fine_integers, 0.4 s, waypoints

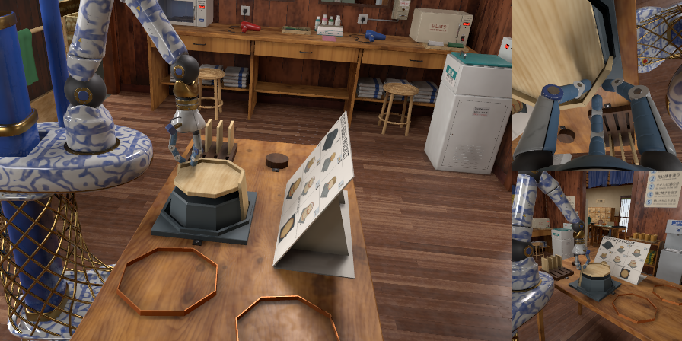R 362 -122 132, 4 -8 -100, -58 81 -8, 20, tips 0 -18 146, 15 9 146, -16 10 146. Base. Camera 451 -1262 684, 8 89 -45, 100 -6 5
36189,-12193,13229,-9564,29740,-1308,1998,0,-1791,14639,1517,931,14647,-1551,965,14621,0,0,0

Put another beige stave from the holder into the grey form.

36336,-9697,15229,-6866,30523,-1245,2149,0,-1897,14641,1653,995,14659,-1583,970,14619,78,81,0
